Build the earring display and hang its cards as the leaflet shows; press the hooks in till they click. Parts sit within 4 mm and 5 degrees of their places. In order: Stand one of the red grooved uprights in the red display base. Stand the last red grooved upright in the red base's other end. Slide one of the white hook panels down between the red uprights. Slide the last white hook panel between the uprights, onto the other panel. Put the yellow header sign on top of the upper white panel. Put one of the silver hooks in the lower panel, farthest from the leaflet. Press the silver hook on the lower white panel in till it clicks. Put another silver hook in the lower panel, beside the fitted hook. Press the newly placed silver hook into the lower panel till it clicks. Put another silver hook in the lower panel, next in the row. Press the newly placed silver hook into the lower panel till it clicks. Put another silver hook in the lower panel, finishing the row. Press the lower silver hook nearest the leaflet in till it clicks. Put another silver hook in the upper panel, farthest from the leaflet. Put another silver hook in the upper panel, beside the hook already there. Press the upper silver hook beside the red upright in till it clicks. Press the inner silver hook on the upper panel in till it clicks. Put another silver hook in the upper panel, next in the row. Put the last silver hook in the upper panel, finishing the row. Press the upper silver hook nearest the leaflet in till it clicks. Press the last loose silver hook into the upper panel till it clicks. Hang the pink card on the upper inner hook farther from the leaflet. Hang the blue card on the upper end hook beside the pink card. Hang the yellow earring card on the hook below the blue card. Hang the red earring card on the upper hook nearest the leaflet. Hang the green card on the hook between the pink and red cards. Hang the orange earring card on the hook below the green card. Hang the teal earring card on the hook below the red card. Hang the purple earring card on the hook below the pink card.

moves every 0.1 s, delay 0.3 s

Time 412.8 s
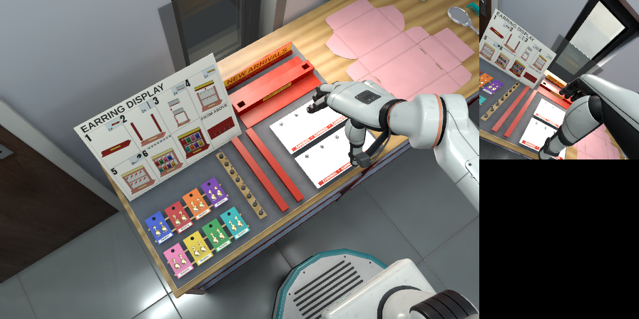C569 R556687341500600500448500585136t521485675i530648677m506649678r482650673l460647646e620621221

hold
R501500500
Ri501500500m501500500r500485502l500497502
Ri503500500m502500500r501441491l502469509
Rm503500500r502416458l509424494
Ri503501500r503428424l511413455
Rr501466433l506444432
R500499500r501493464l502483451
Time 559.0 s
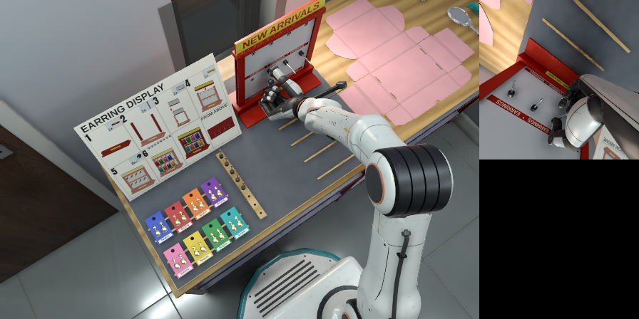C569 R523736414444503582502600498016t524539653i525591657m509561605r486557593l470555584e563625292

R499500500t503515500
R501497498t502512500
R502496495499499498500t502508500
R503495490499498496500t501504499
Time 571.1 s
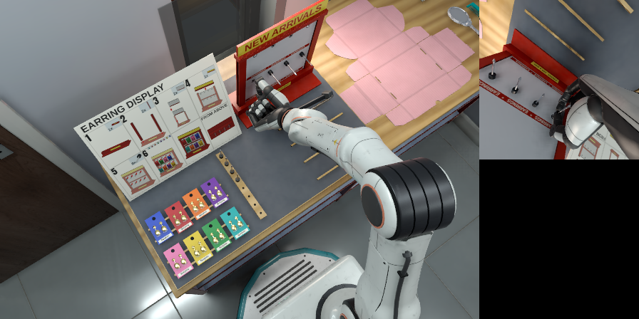C569 R512733402443506582504600496000t526549654i528577657m509564589r485561580l469559573e559618282

R498499501
R496499503
R495499504
R495499505500501501500
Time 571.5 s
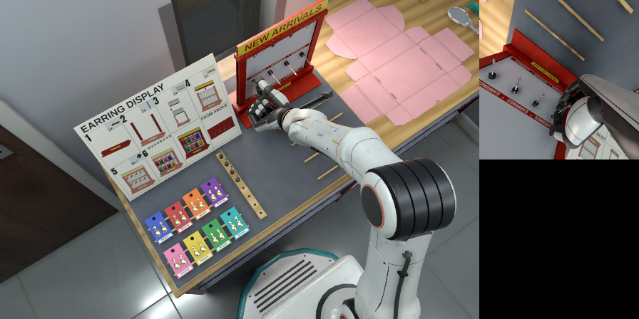C569 R512732403443506582504600496000t526549654i528577657m509564589r485561580l469559573e559618282

R496499505
R497499504500500500500
R498498504
R498498504
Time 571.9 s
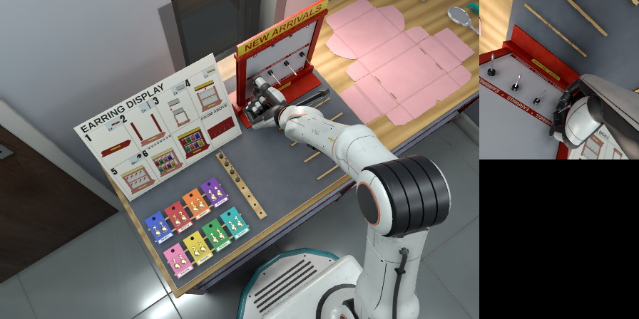C569 R509733405444505583503600496000t526549654i528577657m509564589r485561580l469559573e557619284

R499499502
R501499501
R499499500
R498500499
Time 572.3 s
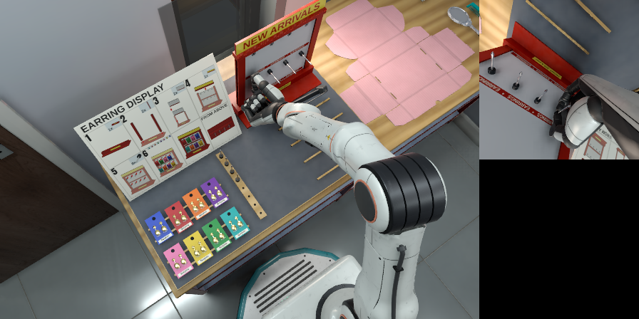C569 R508732407444506582504600496000t526549654i528577657m509564589r485561580l469559573e557620285

hold
R500501500
R500502500
R501503500
R501503499
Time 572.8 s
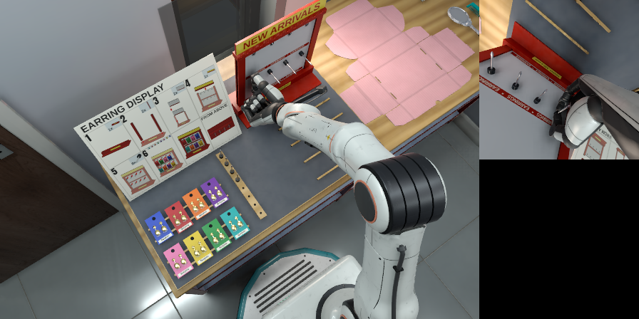C569 R508732406444505582504600496000t527549654i528577657m509564589r485561580l469559573e557620285

R502503498
hold
R501503498
R501503498
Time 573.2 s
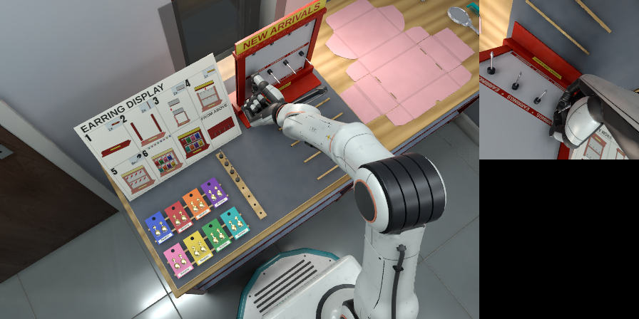C569 R508733406444505582504600496000t527549654i528577657m509564589r485561580l469559573e557620285

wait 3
R501502499t502511495i501490495
R500501500t500501500i500499500
Rt500499500i500501500
R500500500t500499500i500502500
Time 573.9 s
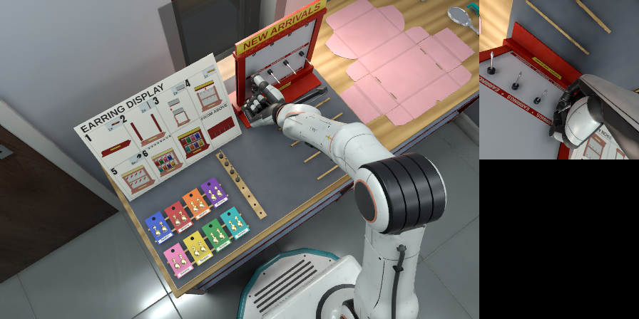C569 R509733406444505582504600496001t527549654i528577657m509564589r485561580l469559573e557620285

Rt500499500i500502500
Rt500498500i500503500
Rt499492501i498511500m500498506r500499502l501498503
Rt498492501m500497510r500497509l500498504
Rt498493500i498507499m500497511r500499507l501497508
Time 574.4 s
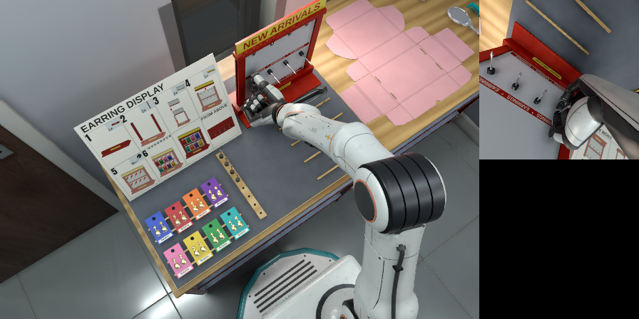C569 R508733407444505582504600496004t526546655i528579657m509564589r485561580l469559573e557620285

Rt498496499m500500509r500499504l500499505
R501499498i499500500m500501506r500500503
R503499497t499501500m500501504r500500503l501500502
R505499494t500503500r500500503l501500502
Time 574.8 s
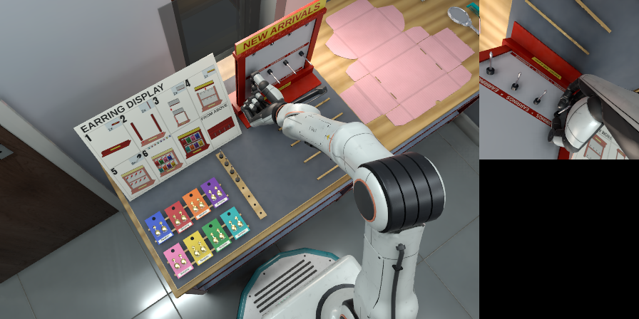C569 R508733407444505582504600496015t525538655i526589656m509561600r486559587l469556579e557620285

R507499492500500501500t501505500r500500503l501500502
R506501493t501505500m500500501r500500503l500500502
R504504496l500500502
R500505500r500499502
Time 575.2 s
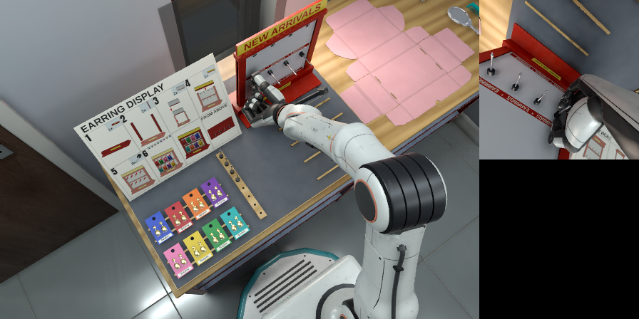C569 R510733405444506582504600496015t524539654i525590657m509562604r486558590l469556582e558619284

R498503503l501499501
R497503504l501499501
R497505504
R496507504t500502501
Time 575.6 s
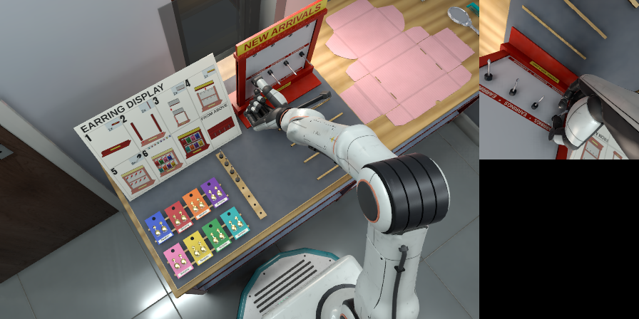C569 R511735404444505582503600496012t525543654i525590657m509562605r486558593l469556584e558620285

R495508505
R494510506t501505502
R493511507t501507502
R492511508t502509502
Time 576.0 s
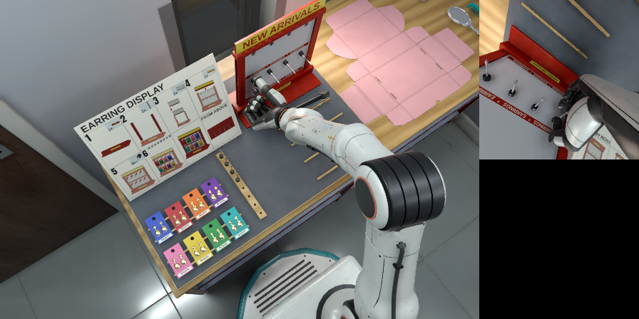C569 R510736405444504583502600496015t524539654i525590657m509562605r486557594l470555584e557621287

R492511508t502512501
Rt502515501
Rt502517501
Rt502520500
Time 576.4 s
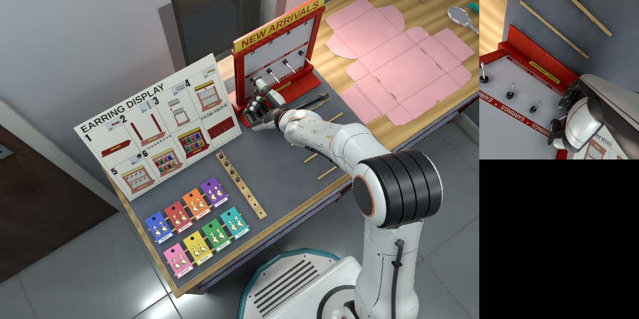C569 R510737406444503583502600497020t523534655i525590657m509562605r486557594l470555584e557622288

Rt503522499
Rt503523498
Rt503524497
Rt503525496
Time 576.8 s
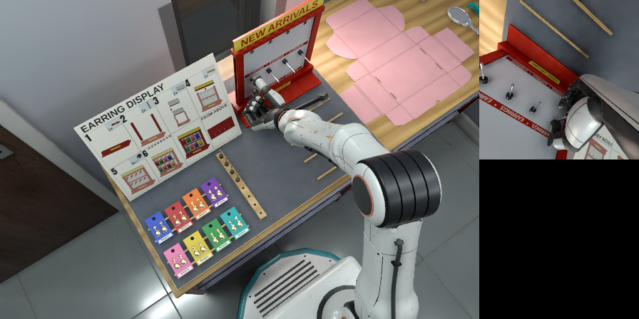C569 R510737406444503583502600498020t523534655i525590657m509562605r486557594l470555584e557622288

Rt503526495
R493513507t503526494
hold
Rt504525495
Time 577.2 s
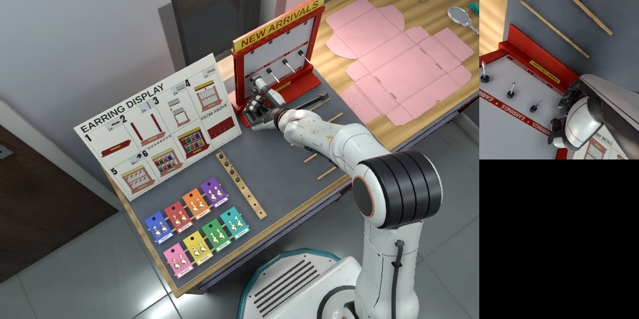C569 R510736406444503583502600498017t524537655i525590657m509562605r486557594l470555584e557622288

Rt504525495
hold
Rt504525495
Rt504520498i499505500
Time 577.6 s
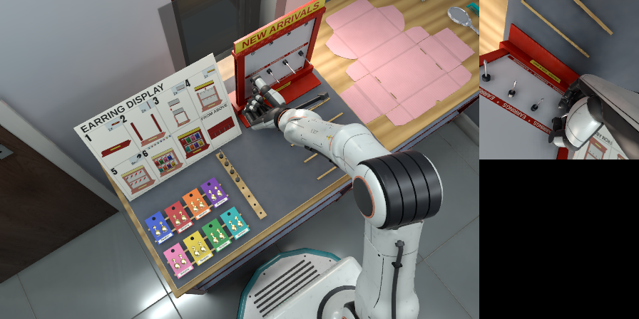C569 R510736406444503583502600498015t523540653i525590657m509562605r486557594l470555584e557622288

R494514505t504518499i499507500
R495512504t503517499
R496507503t503517499
R498503502t503516499
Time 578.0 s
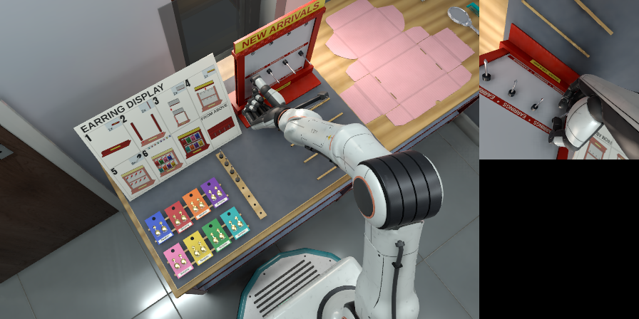C569 R510736406444503583502600498017t524540653i524594657m509562605r486557594l470555584e557622288

R500499499
R502497497t502511499
R504495494499498498500t501507499
R507495490499497496500t500503499
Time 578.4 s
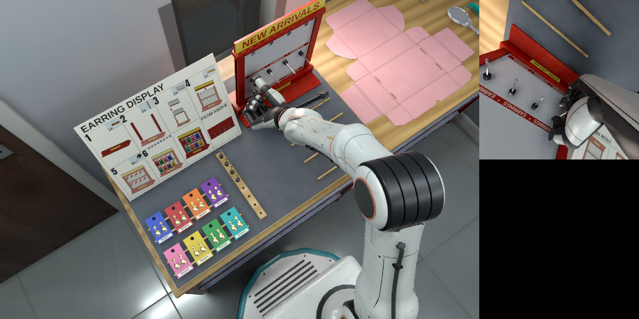C569 R510735405444504582503600497013t525545654i524597657m509562605r486557594l470555584e557621286

R509495487498495494500t500499499
R510495485498493491500t499495500
R511495485498493490500t499491501
R511496485498492489500t498489501
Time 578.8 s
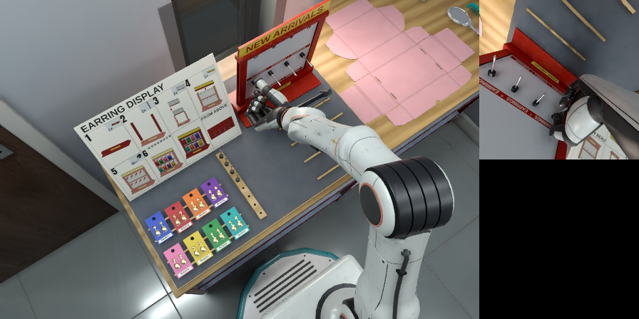C569 R512733401440510580509599495007t526550654i524597657m509562605r486557594l470555584e559618281

R511496487498492489500t499491501
R510496487498493490500
R508497487498493490500
R507498487499493490500
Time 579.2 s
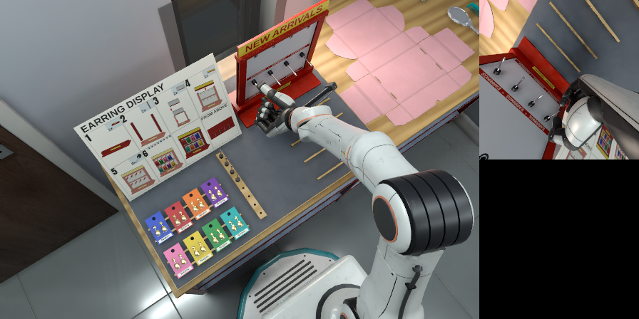C569 R516732395434522572525597494019t524539655i524597657m509562605r486557594l470555584e562614275

R506499486498493490500
R505498484498492489500
R504498483498492488500
R503499482498492488500
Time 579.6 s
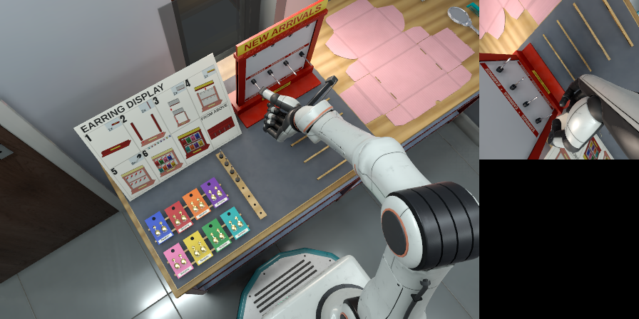C569 R519732388431534564540592495021t524537655i524597657m509562605r486557594l470555584e563612270

R501500480497491487500
R499501478497489485500
R497502476497488483500
R494503474497488482500
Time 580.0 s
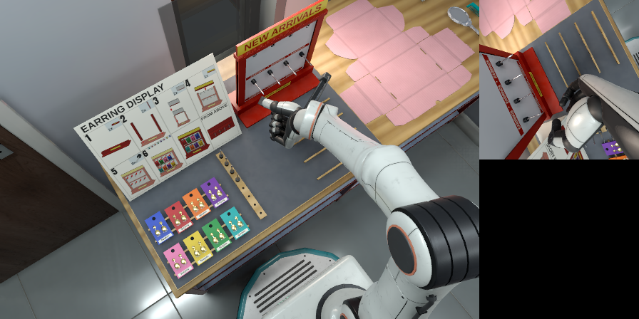C569 R521733380431548553556583498021t524537655i524597657m509562605r486557594l470555584e563610265

R491503473496487481500
R489503473496486480500
R487504474496486480500
R485506473496485480500
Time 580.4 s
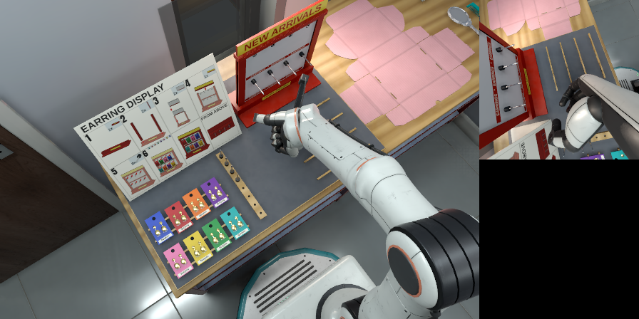C569 R519735368438569538576565508021t524537655i524597657m509562605r486557594l470555584e561608260

R483507474496485480500
R482508474496485480500
R480508475496486480500
R479508475496486480500
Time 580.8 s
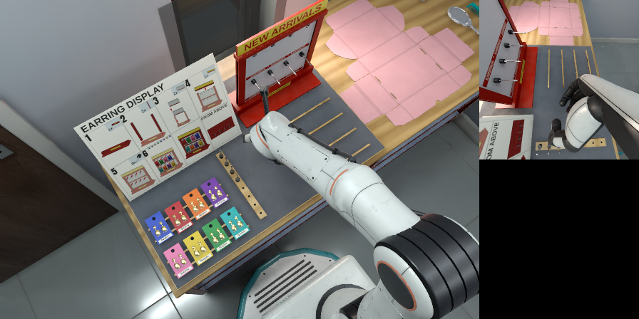C569 R514739356455587522589540523021t524537655i524597657m509562605r486557594l470555584e556609259

R479509476496486480500
R480510478496486482500
R483511481497488484500
R487510485497490487500
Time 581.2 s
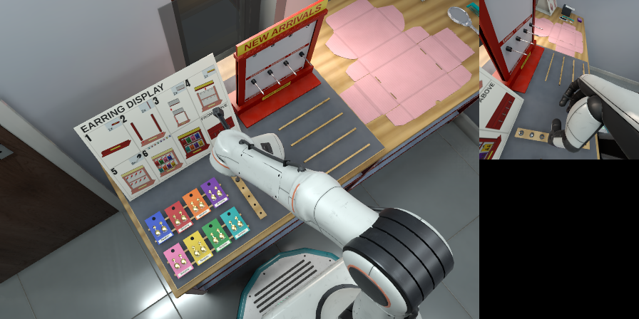C569 R506743345480598510590514540021t524537655i524597657m509562605r486557594l470555584e546612262

R490508489498493491500
R493507492498495493500
R497505495499497496500
R499502497499498498500
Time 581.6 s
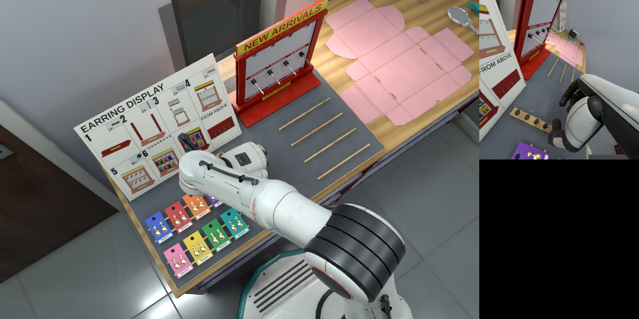C569 R501747338500600505584497553021t524537655i524597657m509562605r486557594l470555584e536616264

hold
hold
R501500500
hold
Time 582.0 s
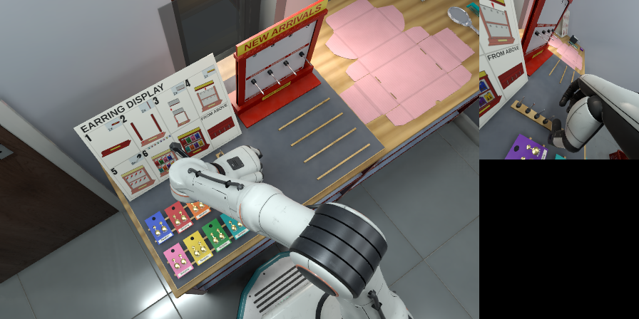C569 R500749336505600503582494557021t524537655i524597657m509562605r486557594l470555584e533617264

hold
hold
hold
hold
R502499500
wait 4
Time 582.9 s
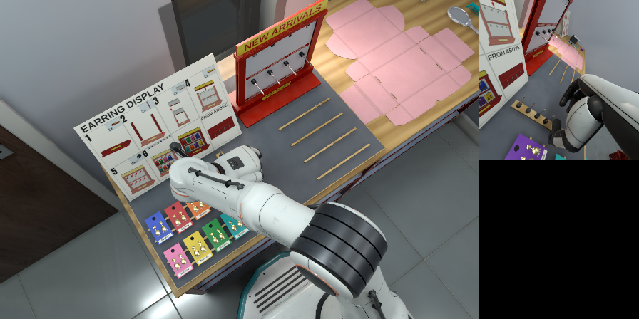C569 R500749336505600503582494556021t524537655i524597657m509562605r486557594l470555584e534617264

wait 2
R501505500t500508500i500495500
R501512500
R501520500i500495500
R501524500t500501500i501494500
R501527500
R501525500t500500499i501494500
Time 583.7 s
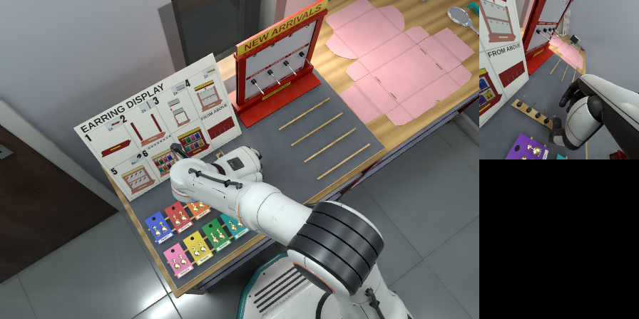C569 R500752336505600503582494556012t524544655i524593657m509562605r486557594l470555584e531619266

R502519499t500502500i500494500
R501512499t500503500i500494500
R501505499t500504500i500494500
R501501500t500504500i501494500
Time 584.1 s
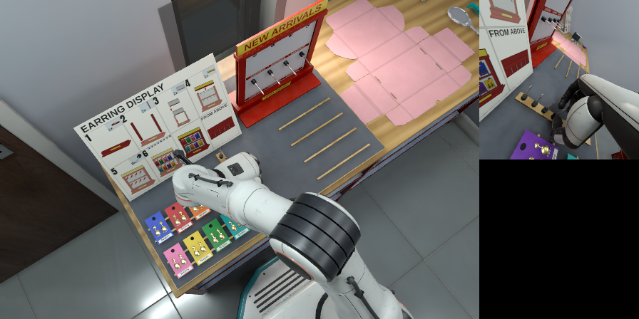C569 R500764337505600503582494556008t524544655i525587657m509562605r486557594l470555584e526624271

Rt500504500i501494500
Rt500499499i500499499
Rt501507496i501493495m500500498r500500498l500500498
Rt502515493i503486491m500499495r500500496l501500496
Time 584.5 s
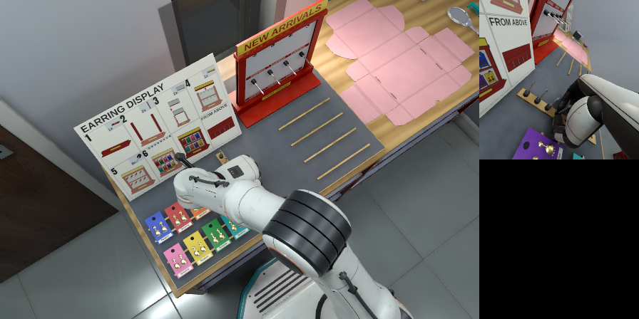C569 R500767337505600503582494556001t524548655i526580658m509562605r486557594l470555584e525625271

Rt503520490i504481488r500500496l501501496
Ri504482490m500500495r500500496l501501496
Rt503520491i503481490m500500495r500500496l501501496
Rr500501496
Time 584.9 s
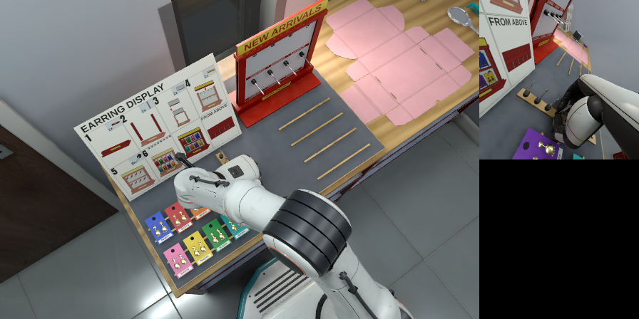C569 R500767337505600503582494556000t524549654i527578656m509561602r486557591l470555582e525625271

Rm500500496r500501496l501501497
R501497499i504482489m500500496r500501496l500501497
R501494500
R504488501499502502500m500500496r500501496l500501497
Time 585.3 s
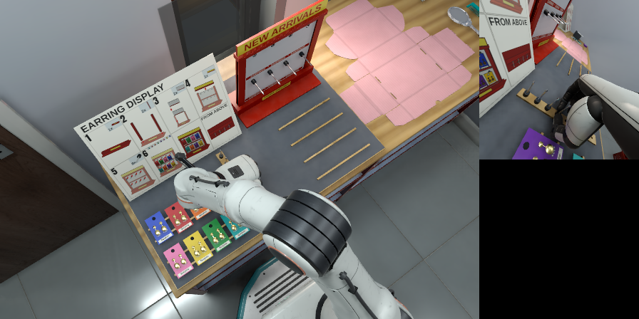C569 R500767337505600503582494556000t524549654i526577657m509561596r486557586l470557577e525625271

R507482503498505505500
R512476506496510509500m500501497r499501497l500501498
R518474509494513512500
R523473514493515514500m500502499r499502499l500501499
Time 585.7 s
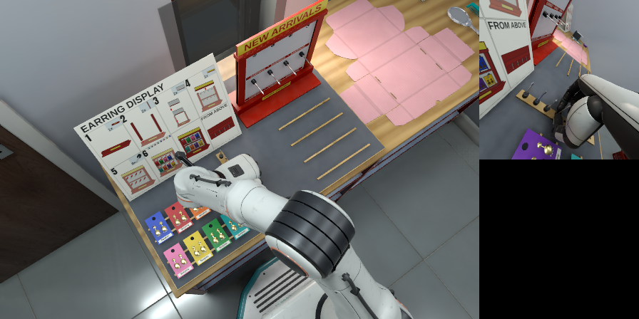C569 R501763337502600502584497555000t524549654i526577657m510561592r486558582l470558574e529622270

R525474516492517515500
R525476518492517515500
R525478519492517515500
R524478521492517515500
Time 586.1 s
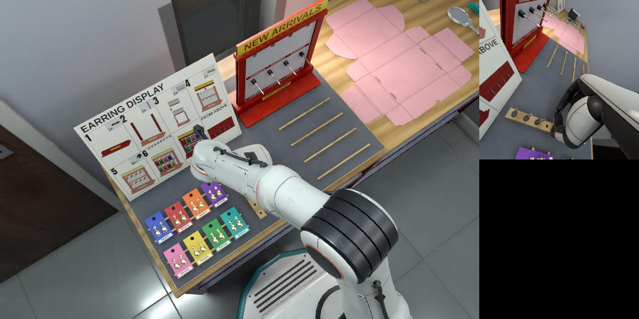C569 R507752341483599495592517536000t524549654i526577657m510563589r485559580l469559572e543615269

R524479521492517515500
R524480522492517515500
R523482523492516516500
R522483524493516516500
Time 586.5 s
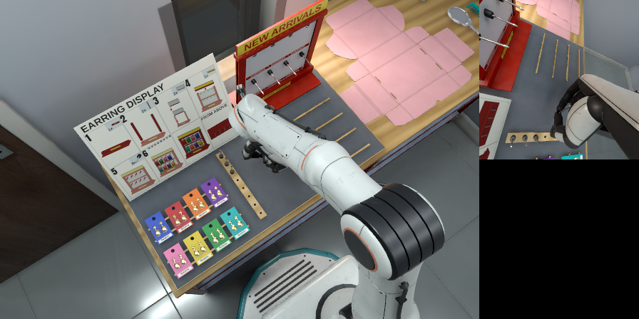C569 R516742350459591491591541508000t524549654i526577657m510564589r485560580l469560572e553614271

R521483524493517515500
R521484524492517515500
R520484524492516515500
R519485524493517515500
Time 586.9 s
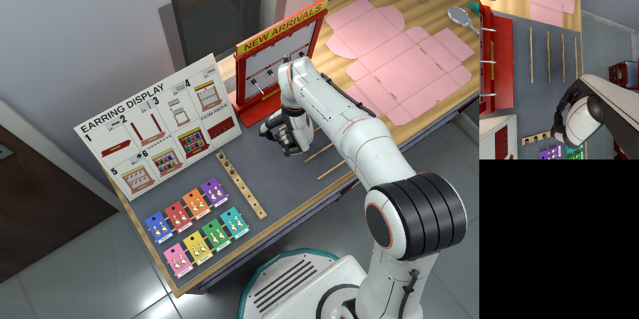C569 R525734361437577494577561480000t524549654i526577657m510564589r485560580l469560572e561615278

R517485524493517515500
R517486525493517516500
R516486526493517516500
R515486526493517516500
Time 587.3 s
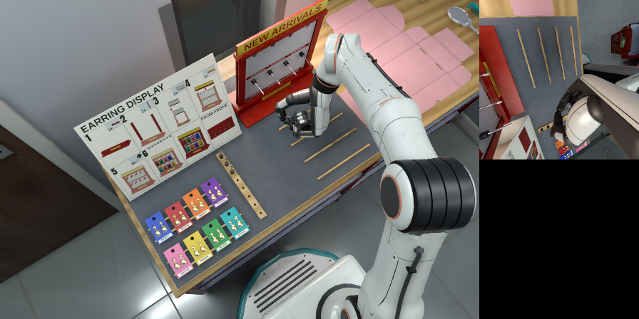C569 R532726372421561504553572455000t524549654i526577657m510564589r485560580l469560572e569620287

R514486526493517516500
R513487526493517516500
R512488526493517516500
R511488526493517516500
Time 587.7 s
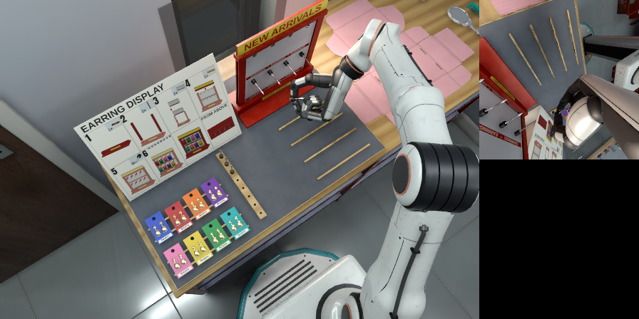C569 R538719385412543520522574436000t524549654i526577657m510564589r485560580l469560572e577627295

R510487526493517516500
R509487527493517516500
R508488527493517515500
R507489527493518515500
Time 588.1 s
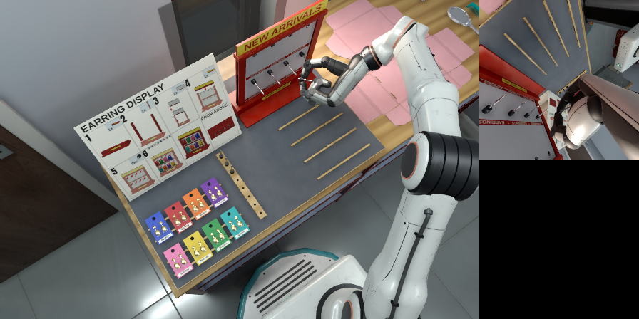C569 R544712399411526538487567426000t524549654i526577657m510564589r485560580l469560572e584634301

R506489527493518515500
R505489526494517515500
R503490524494516514500
R502492520495513511500
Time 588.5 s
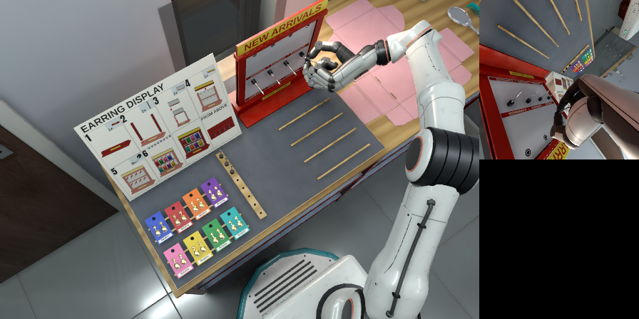C569 R548706413420512558455551427000t524549654i526577657m510564589r485560580l469560572e588640305

R500494517496511509500
R499495513497509508500
R499496509498507506500
R498497505499505503500
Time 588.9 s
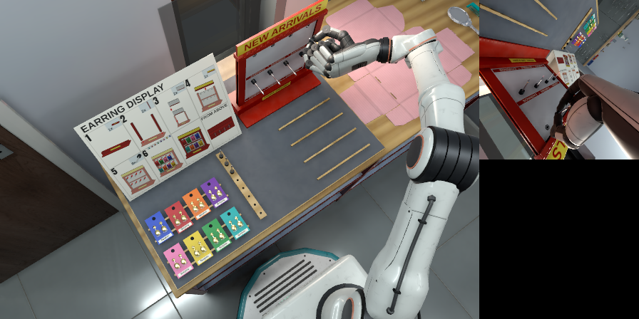C569 R550702424432504573432533435000t524549654i526577657m510564589r485560580l469560572e589643307

R498498502499503502500
R498498500
R499499499500501500500
hold
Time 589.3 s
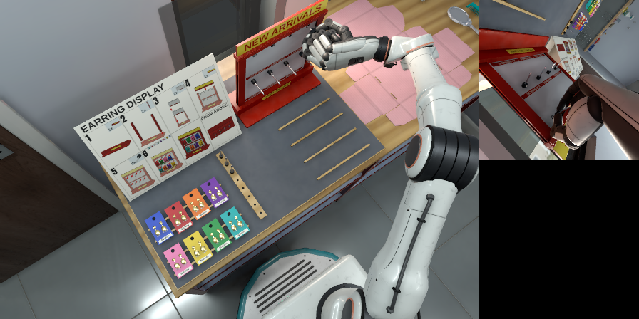C569 R550701429439502579424526440000t524549654i526577657m510564589r485560580l469560572e589643307

hold
hold
hold
hold
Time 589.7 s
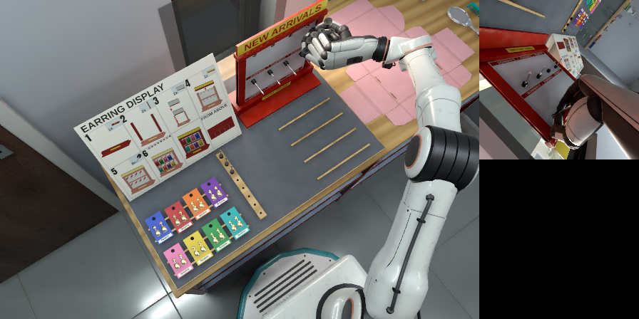C569 R550700429440502580423525441000t524549654i526577657m510564589r485560580l469560572e589642307

R498498497
hold
hold
R500499498
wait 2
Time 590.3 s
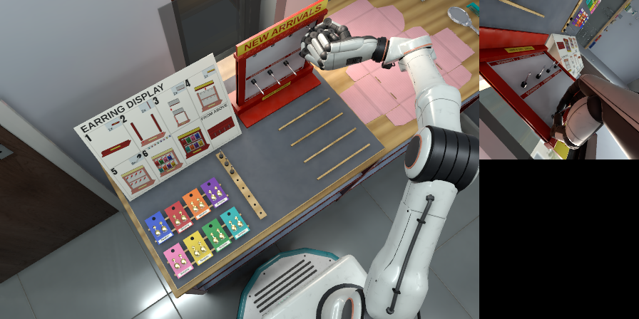C569 R549700429440502580423525441000t524549654i526577657m510564589r485560580l469560572e589642307

Rt504521489r500501499
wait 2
R498498500500502500500
R497498502500503500500
R496497504500504499500
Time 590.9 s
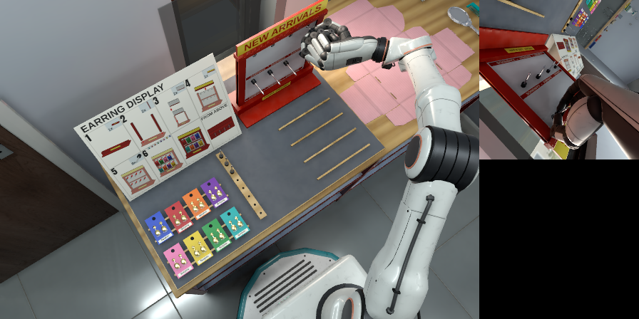C569 R550700429440502580423525441000t525549654i526577657m510564589r486561579l469560572e589642307

R496498504499504499500
R495498504
R496498503
R496498504501501500500
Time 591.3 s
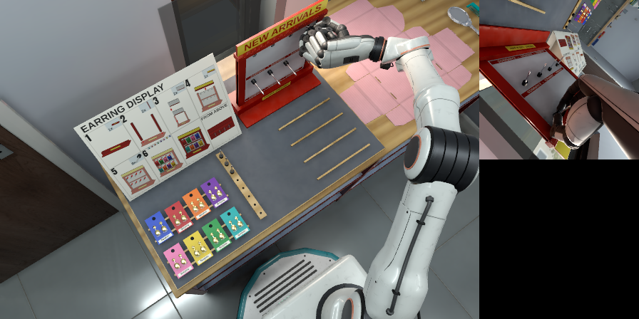C569 R548700431444503583420525445000t525549654i526577657m510564589r486561579l469560572e587640306

R496498504
R497499503
R498498502
R498498502
